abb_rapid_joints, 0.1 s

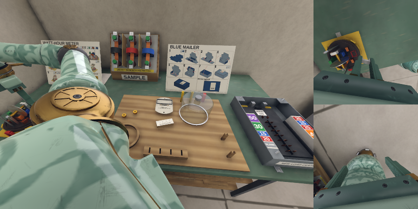R joints 28 23 -115 49 -161 26 -58, 167 -253 440, -1 0 -100, -63 -78 0, 110. L joints 79 82 100 74 -44 -122 -89, -166 696 1024, 1 -2 -100, 41 -91 2, 22. Torso joints 329. Base. Head 58 44. Camera 112 70 1369, 38 61 -69, 85 -52 0
T_ROB_R: MoveAbsJ [27.7,22.9,-115.4,49.5,-160.6,25.7,-58.1], vmax, fine, tool0;
T_ROB_R: g_MoveTo 110.0;
T_ROB_L: MoveAbsJ [79.4,81.8,99.5,73.8,-43.9,-121.8,-89.3], vmax, fine, tool0;
T_ROB_L: g_MoveTo 22.0;
Set_torso [328.9];
Set_base [0.0,0.0,0.0];
Set_head [58.4,44.0];

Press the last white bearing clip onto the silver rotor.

T_ROB_R: MoveAbsJ [27.7,22.9,-115.5,49.5,-160.5,25.6,-58.1], vmax, fine, tool0;
T_ROB_L: MoveAbsJ [82.2,96.9,102.9,54.4,-52.4,-113.8,-71.7], vmax, fine, tool0;
T_ROB_L: g_MoveTo 0.0;
